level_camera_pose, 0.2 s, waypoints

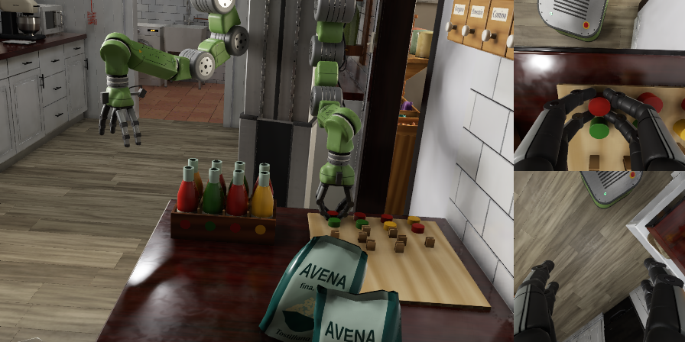R -385 440 1499, 0 100 0, 69 0 -73, 126, tips 18 -74 147, 18 74 147, -18 74 147, -18 -74 147. L 244 581 1328, 0 100 0, 100 0 -4, 9, tips 19 12 147, 18 -13 147, -18 -14 147, -18 14 147. Base. Camera 604, 2 33 94, 100 -6 0
R404610625500600500569500427126t500500500i500500500m500500500r500500500 L561645582500600500600500496009t500500500i500500500m500500500r500500500 B500500500

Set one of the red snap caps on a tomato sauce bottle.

L561644582500600500600500495000t500497498i500505498m500504497r500496498
